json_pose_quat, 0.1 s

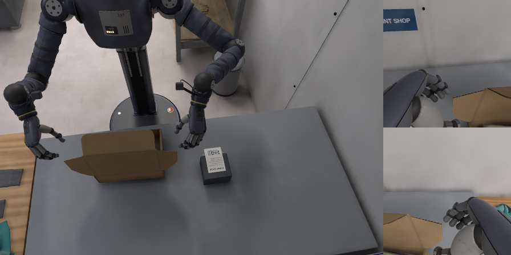R 622 -211 287, 17 57 -81, 97 -23 4, 46, tips 15 16 125, 21 78 125, 4 77 126, -12 78 122, -27 80 109. L 620 228 288, 18 -56 -81, -97 -25 -4, 47, tips 15 -16 125, 21 -77 125, 4 -78 125, -13 -78 121, -28 -80 109. Base. Camera 1089 205 1196, -49 7 -87, 9 100 3
{"right": {"position": [0.622, -0.211, 0.287], "rotation": [0.178, -0.742, -0.594, -0.255], "gripper": 0.046, "thumb": [0.015, 0.016, 0.125], "index": [0.021, 0.078, 0.125], "middle": [0.004, 0.077, 0.126], "ring": [-0.012, 0.078, 0.122], "little": [-0.027, 0.080, 0.109]}, "left": {"position": [0.620, 0.228, 0.288], "rotation": [0.175, 0.746, -0.589, 0.257], "gripper": 0.047, "thumb": [0.015, -0.016, 0.125], "index": [0.021, -0.077, 0.125], "middle": [0.004, -0.078, 0.125], "ring": [-0.013, -0.078, 0.121], "little": [-0.028, -0.080, 0.109]}, "base": [0.000, 0.000, 0.000]}

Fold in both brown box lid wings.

{"right": {"position": [0.648, -0.204, 0.280], "rotation": [0.185, -0.735, -0.601, -0.253], "thumb": [0.015, 0.017, 0.124]}, "left": {"position": [0.646, 0.220, 0.281], "rotation": [0.181, 0.740, -0.596, 0.255], "index": [0.021, -0.078, 0.125], "little": [-0.027, -0.079, 0.109]}}
